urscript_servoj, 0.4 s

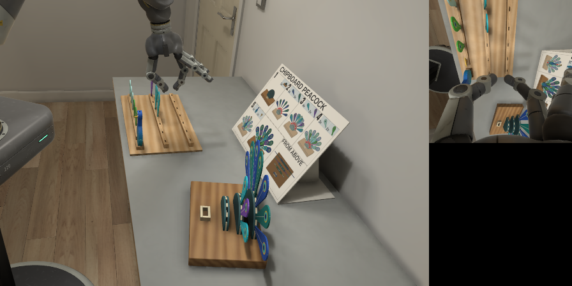R joints -42 26 27 103 -39 55 41, 345 505 202, 17 10 -98, 89 42 19, 14, tips 0 -19 176, 30 125 157, 0 18 178, -30 124 157. Torso joints 752. Base. Camera 672 -567 694, -12 84 -53, 97 21 11
servoj([-0.7311, 0.4553, 0.4667, 1.7898, -0.6786, 0.9520, 0.7191])
rq_move(232)
set_thumb([0.000, -0.019, 0.176])
set_index([0.030, 0.125, 0.157])
set_middle([0.000, 0.018, 0.178])
set_ring([-0.030, 0.124, 0.157])
set_torso([0.752])
set_base([0.000, 0.000, 0.0000])

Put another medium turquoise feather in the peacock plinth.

servoj([-0.8760, 0.6275, 0.4850, 1.5938, -0.7604, 1.0841, 0.7636])
set_middle([0.000, 0.017, 0.178])
set_base([0.000, 0.000, 0.0004])
